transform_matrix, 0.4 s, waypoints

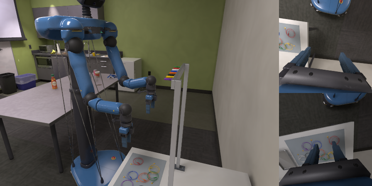R 492 -319 889, 0 0 -100, -4 100 0, 43. L 532 10 982, 0 0 -100, 0 100 0, 94. Base. Camera 909 -1106 1530, -36 87 -34, 92 39 0
right matrix: -0.999 -0.041 -0.004 0.492 -0.041 0.999 0.002 -0.319 0.004 0.002 -1.000 0.889; gripper: 0.043
left matrix: -1.000 0.000 0.000 0.532 0.000 1.000 0.000 0.010 0.000 0.000 -1.000 0.982; gripper: 0.094
base: 0.000 0.000 0.000

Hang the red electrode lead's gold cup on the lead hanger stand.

right matrix: -0.996 -0.084 -0.004 0.503 -0.084 0.996 0.006 -0.308 0.004 0.006 -1.000 0.783; gripper: 0.028
left matrix: -1.000 0.000 0.000 0.532 0.000 1.000 0.000 0.009 0.000 0.000 -1.000 0.982
